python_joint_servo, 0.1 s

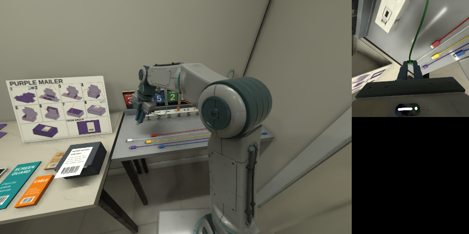R joints -11 15 23 89 14 69 64, 467 313 98, -5 36 -93, -58 -77 -26, 14. Torso joints 219. Head -2 38. Camera 10 147 464, 79 -3 -61, -3 -100 0
arm.servo_j([-0.191, 0.263, 0.398, 1.553, 0.249, 1.198, 1.109])
arm.gripper.move(0.014)
torso.move(0.219)
head.move(-0.033, 0.661)

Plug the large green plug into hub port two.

arm.servo_j([-0.202, 0.221, 0.391, 1.579, 0.145, 1.165, 1.037])
arm.gripper.move(0.000)
